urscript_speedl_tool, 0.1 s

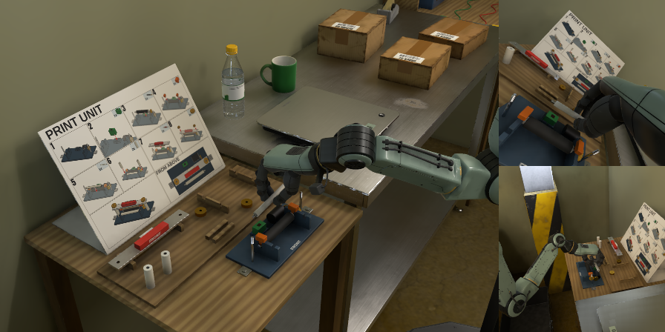R 39 765 1019, -20 96 19, -78 -27 56, 7, tips 20 43 148, 31 69 150, 9 70 149, -14 52 67. Base. Camera 813, -1 56 83, 100 2 0

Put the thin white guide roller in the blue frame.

speedl(in_tool([0.059, -0.191, -0.017, -0.01, -0.06, -0.01]), a=5)
rq_move(255)
set_thumb([0.000, 0.000, 0.000])
set_index([0.000, 0.000, 0.000])
set_middle([0.000, 0.000, 0.000])
set_ring([0.000, 0.000, 0.000])
set_base([0.000, 0.000, 0.00])
